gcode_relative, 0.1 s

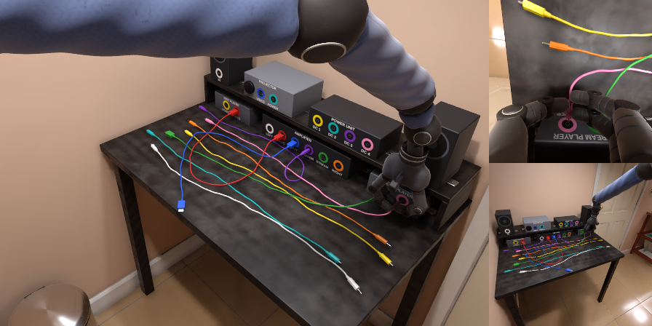R 330 -1140 40, 11 -3 -99, 77 63 6, 1, tips 0 -13 160, 15 8 160, -15 12 162. Base. Camera -411 -650 775, 80 -10 -60, -12 -99 1

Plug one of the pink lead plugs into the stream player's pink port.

G91 G1 X1.4 Y-1.9 Z-0.5 A0.0 B0.0 C0.0 S0.0
